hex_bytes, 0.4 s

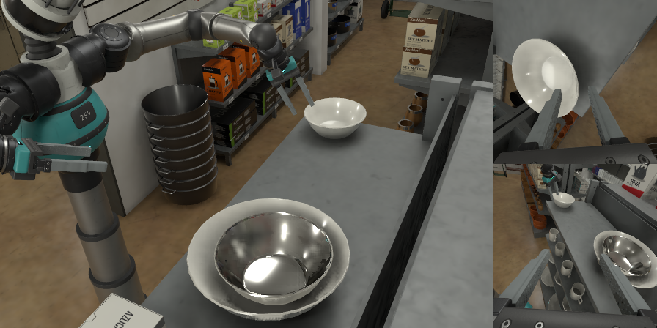R -326 495 762, 76 44 47, 57 -13 -81, 80. L 104 663 1220, 42 91 1, -91 42 -5, 42. Camera 749, -4 57 82, 100 8 0

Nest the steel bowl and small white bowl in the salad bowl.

8008008008008008000007F77FF9D68157FA7E3AD5
